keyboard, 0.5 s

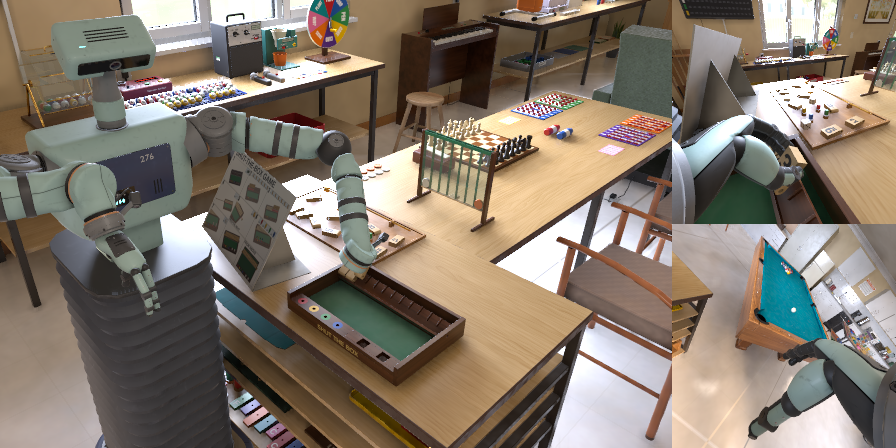R -331 592 781, 0 100 0, 69 0 -73, 81, tips 13 -10 103, 20 89 104, 5 90 105. L 86 867 1305, 48 75 45, 68 0 -73, 22, tips 13 -22 104, 20 -56 105, 5 -56 105. Base. Camera 973, 1 50 87, 100 -1 0

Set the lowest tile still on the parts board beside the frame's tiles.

R> s1 L> d7 f17 s3 i5 q4 j6 x15
